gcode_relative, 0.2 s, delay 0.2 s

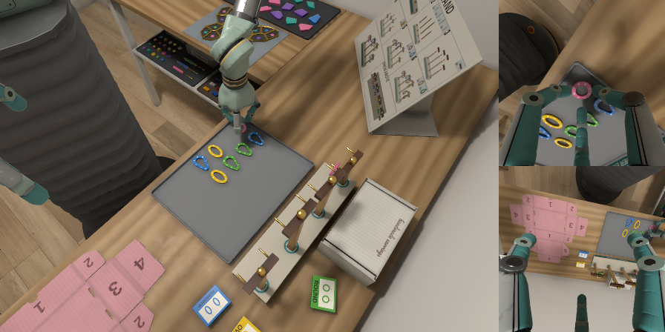R 452 23 436, 0 0 -100, 0 100 0, 142, tips 0 -82 147, 71 41 147, -71 41 147. L 249 416 39, 0 0 -100, 2 100 0, 37, tips 0 27 147, 23 -13 146, -23 -13 147. Base. Camera 742 191 690, -46 23 -86, 50 87 -3

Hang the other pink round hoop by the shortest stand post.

T2 G91 G1 X-0.2 Y-0.3 Z-0.7 A0.0 B0.0 C0.0 S37.5
